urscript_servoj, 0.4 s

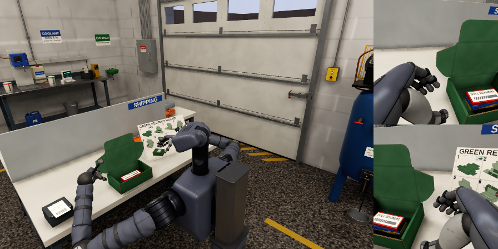R joints 59 68 -47 109 78 -46 55, 590 -244 992, 20 65 -73, 98 -11 17, 67, tips 15 6 124, 21 88 126, 4 87 125, -13 88 121, -27 88 110. L joints 48 52 -28 107 69 -59 51, 604 199 991, 17 -66 -73, -98 -5 -17, 42, tips 15 -18 124, 21 -75 126, 4 -75 125, -13 -76 122, -27 -78 109. Torso joints 580. Base. Camera -480 651 1739, 63 -68 -38, -74 -67 -2
servoj([1.0211, 1.1873, -0.8125, 1.8947, 1.3652, -0.7957, 0.9522]) # right
rq_move(78) # right
set_thumb([0.015, 0.006, 0.124]) # right
set_index([0.021, 0.088, 0.126]) # right
set_middle([0.004, 0.087, 0.125]) # right
set_ring([-0.013, 0.088, 0.121]) # right
set_little([-0.027, 0.088, 0.110]) # right
servoj([0.8452, 0.8994, -0.4967, 1.8595, 1.2102, -1.0358, 0.8817]) # left
rq_move(143) # left
set_thumb([0.015, -0.018, 0.124]) # left
set_index([0.021, -0.075, 0.126]) # left
set_middle([0.004, -0.075, 0.125]) # left
set_ring([-0.013, -0.076, 0.122]) # left
set_little([-0.027, -0.078, 0.109]) # left
set_torso([0.580])
set_base([0.000, 0.000, 0.0000])

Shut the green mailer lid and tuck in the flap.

servoj([0.9845, 1.1781, -0.8062, 1.8923, 1.2253, -0.7333, 1.1432]) # right
rq_move(134) # right
set_thumb([0.015, 0.018, 0.124]) # right
set_index([0.021, 0.077, 0.126]) # right
set_middle([0.004, 0.075, 0.125]) # right
set_ring([-0.013, 0.076, 0.121]) # right
set_little([-0.028, 0.079, 0.110]) # right
servoj([0.8101, 0.8800, -0.4785, 1.8501, 1.1039, -0.9836, 1.0151]) # left
set_thumb([0.015, -0.018, 0.125]) # left
set_base([0.000, 0.000, -0.0002])
